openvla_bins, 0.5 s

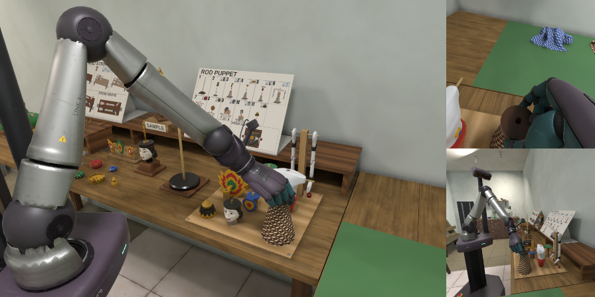R 149 131 820, 33 66 68, 76 24 -60, 30, tips 15 15 125, 15 78 125, 6 43 74, -10 40 66, -22 39 60. Base. Camera 592, -4 -91 -42

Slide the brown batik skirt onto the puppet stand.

128 128 128 128 128 128 36 129 144 124 130 113 124 128 128 124 128 128 124 129 128 125 128 128 128
